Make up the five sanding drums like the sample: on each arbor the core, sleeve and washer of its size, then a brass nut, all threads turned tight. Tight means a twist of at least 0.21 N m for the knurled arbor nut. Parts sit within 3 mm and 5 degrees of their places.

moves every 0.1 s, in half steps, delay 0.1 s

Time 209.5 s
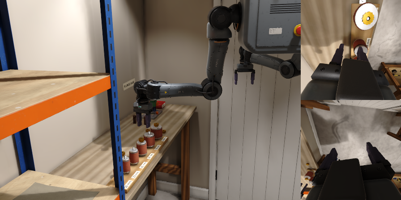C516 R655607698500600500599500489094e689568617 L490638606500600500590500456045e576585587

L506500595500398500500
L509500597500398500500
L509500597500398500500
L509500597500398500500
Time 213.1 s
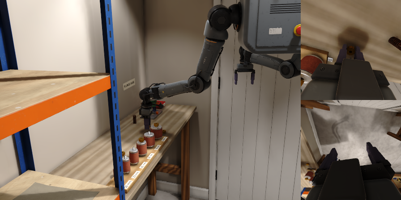C516 R655607698500600500599500489094e689568617 L494658652500600501504499600027e566581603

L503466450498400499500
L501468448500398500500
L500470446500398500500
L500470446498400499500
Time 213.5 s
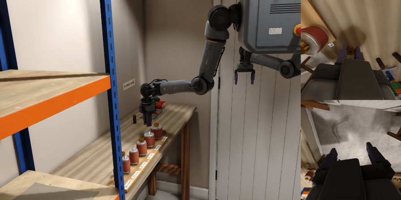C516 R655607698500600500599500489094e689568617 L494651642500600501440499580027e568582601

L500468446498398499500
L501466448498398501500e480504456
L501468448498400501500e485504436
L500470446499400498500e491504428
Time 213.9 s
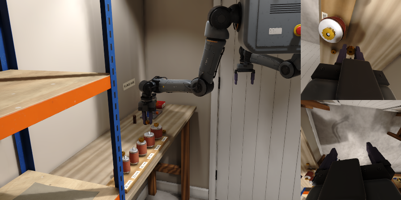C516 R655607698500600500599500489094e689568617 L495644631500600500401499514027e566583593

L500470444500398500500e497504433
L502474444500398500500e503502439
L504478443500398500500e507500447
L503484441499398498500e511500454
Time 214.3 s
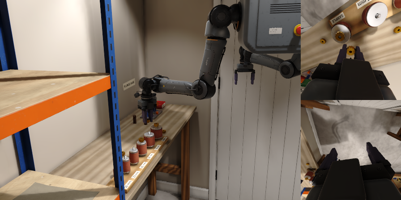C516 R655607698500600500599500489094e689568617 L495637618500600500419500441027e565583578

L503490439499398498500e513500462
L500494438500398500500e515498469
L502498437498398501500e511496472
L503500441498400501500e512498476
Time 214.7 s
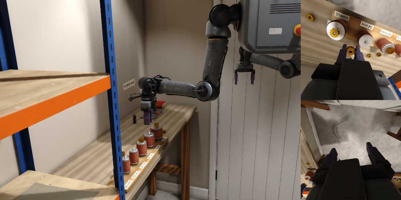C516 R655607698500600500599500489094e689568617 L496635605500600500485500401027e568583570

L502504444500408500500e510500483
L501518463500440500500e508504506
L499528482500474500500
L501520496
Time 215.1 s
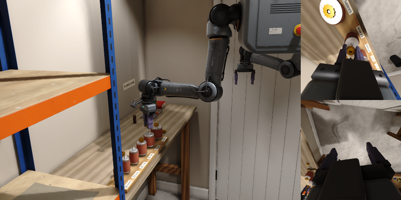C516 R655607698500600500599500489094e689568617 L496636593500600500548500412027e571583567

hold
L499500498498500501500
hold
hold
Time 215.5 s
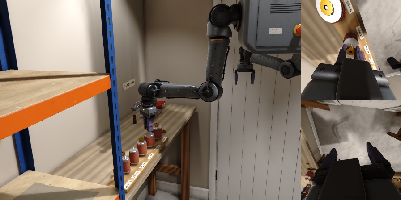C516 R655607698500600500599500489094e689568617 L496639592500600500550500414027e572584570

L500506500
L498514501
L501520502
L501520502
